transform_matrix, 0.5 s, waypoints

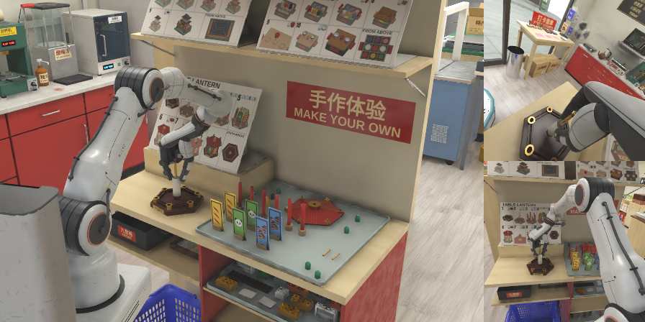R 662 -3 108, -8 1 -100, 6 100 1, 8, tips 21 44 176, 22 86 178, 10 62 90, -14 59 80, -31 59 73. Base. Camera -814 -572 831, 90 21 -39, 22 -97 0
matrix: -0.995 0.059 -0.076 0.662 0.059 0.998 0.010 -0.003 0.077 0.006 -0.997 0.108; gripper: 0.008; thumb: 0.021 0.044 0.176; index: 0.022 0.086 0.178; middle: 0.010 0.062 0.090; ring: -0.014 0.059 0.080; little: -0.031 0.059 0.073
base: 0.000 0.000 0.000

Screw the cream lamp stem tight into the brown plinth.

matrix: -0.661 0.749 -0.044 0.661 0.748 0.662 0.049 -0.006 0.065 -0.001 -0.998 0.108; gripper: 0.000; thumb: 0.022 0.056 0.174; index: 0.024 0.074 0.175; middle: 0.010 0.064 0.090; ring: -0.015 0.062 0.079; little: -0.030 0.059 0.072
